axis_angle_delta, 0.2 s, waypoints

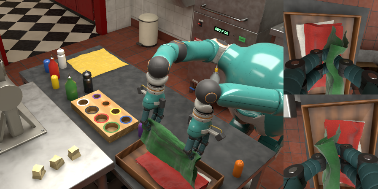R 673 -72 185, 13 0 -99, -99 -5 -13, 0, tips 0 -5 147, 12 5 147, -12 6 148. L 660 121 186, 11 0 -99, 99 5 11, 0, tips 0 9 146, 12 -3 147, -12 -2 147. Base. Camera 1239 531 902, -54 -62 -57, -76 65 0

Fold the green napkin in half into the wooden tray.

right position: 1.5 -0.1 -0.4; rotation: 0.09 -1.00 0.01 1.8; thumb: 0.0 1.9 -1.0; index: 0.0 -1.5 -0.7; middle: 0.0 -1.7 -0.8
left position: 1.3 0.0 -0.4; rotation: 0.09 -1.00 -0.01 1.4; thumb: 0.0 -1.9 -1.0; index: 0.0 1.5 -0.7; middle: 0.0 1.5 -0.8
base: 0.0 0.0 0.0
